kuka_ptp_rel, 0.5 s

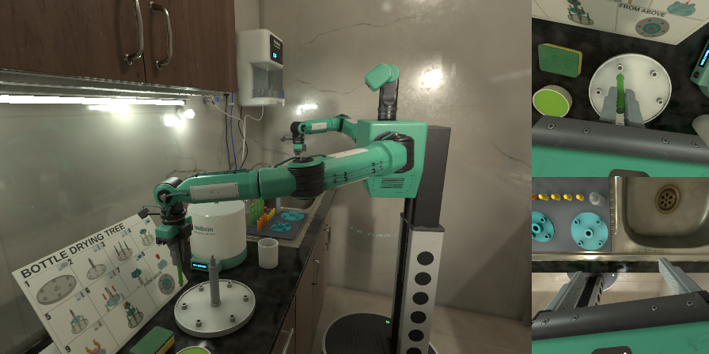R joints 125 77 -121 126 -82 88 -133, 438 -378 291, 0 0 -100, 0 -100 0, 110. L joints 85 44 -90 39 91 -85 -15, 741 559 180, -1 -1 -100, -17 -98 2, 11. Torso joints 753. Base. Camera 357 1268 609, 16 -96 -23, -99 -16 -2

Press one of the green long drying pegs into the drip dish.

R: PTP_REL {A1 -0.38, A2 0.01, A3 -0.27, A4 0.03, A5 -0.42, A6 -0.47, A7 0.00}
L: PTP_REL {A1 -3.49, A2 -2.45, A3 -0.87, A4 -4.99, A5 1.38, A6 3.91, A7 -2.63}
L: GRIP(0.0)
SET_torso({t1 3.8})
